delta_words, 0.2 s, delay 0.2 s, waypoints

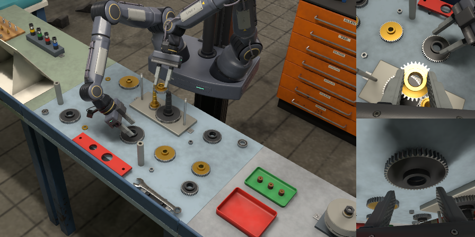R -149 1195 1237, 62 78 -1, 1 0 100, 60. L -32 1056 1348, -21 79 -58, -94 0 33, 33. Base. Camera 1246, 2 68 74, 100 -3 0

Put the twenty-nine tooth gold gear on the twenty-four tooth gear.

R right 1 tipaway 0 L left 29 down 8 away 58 cw 11 close 33 B500500500
